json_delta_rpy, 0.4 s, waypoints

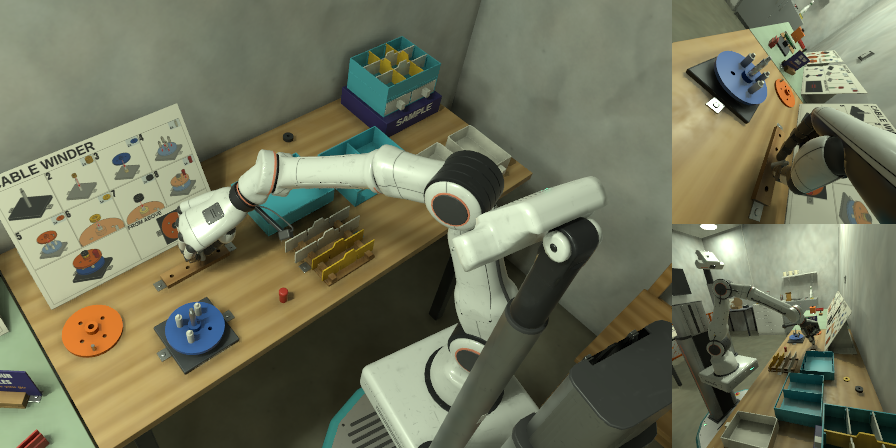R 553 398 822, 33 8 -94, -8 100 5, 0, tips 20 53 176, 26 82 178, 7 62 97, -14 57 88, -30 57 79. Base. Camera -264 582 1913, 54 -35 -77, -47 -88 7

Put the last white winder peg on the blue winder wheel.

{"arm": {"position": {"x": -4.2, "y": 1.3, "z": 13.1}, "rotation": {"roll": -0.1, "pitch": 0.0, "yaw": 0.8}, "thumb": {"thumb_x": 2.1, "thumb_y": 10.5, "thumb_z": -3.0}, "index": {"index_x": -0.2, "index_y": -10.4, "index_z": -3.5}, "middle": {"middle_x": 1.5, "middle_y": 0.5, "middle_z": -6.3}, "ring": {"ring_x": -0.9, "ring_y": 1.5, "ring_z": -6.4}, "little": {"little_x": -0.3, "little_y": 1.7, "little_z": -4.9}}, "base": {"forward": -0.2, "left": 0.0, "turn_left": 0.0}}
